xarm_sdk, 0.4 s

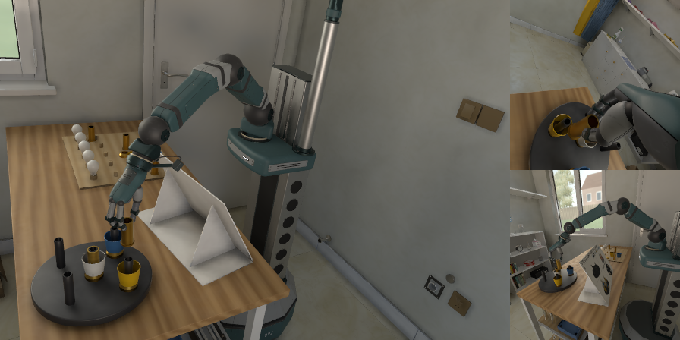R 670 400 213, -1 -1 -100, 84 54 -1, 21, tips 14 26 124, 21 64 125, 4 61 125. Base. Camera 869 1206 796, -51 -74 -44, -85 50 14
arm.set_servo_cartesian([669.5, 400.4, 212.8, -179.5, 0.2, 122.4])
arm.set_gripper_position(187)
arm.move_thumb(13.7, 26.3, 124.3)
arm.move_index(21.4, 63.5, 125.4)
arm.move_middle(3.7, 61.5, 125.4)
base.move(0.0, 0.0, 0.0)

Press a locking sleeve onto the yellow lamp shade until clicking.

arm.set_servo_cartesian([674.3, 429.8, 208.0, -179.9, 0.0, 124.1])
arm.set_gripper_position(55)
arm.move_thumb(14.7, 40.3, 120.5)
arm.move_index(20.9, 54.7, 122.6)
arm.move_middle(4.0, 56.2, 123.4)
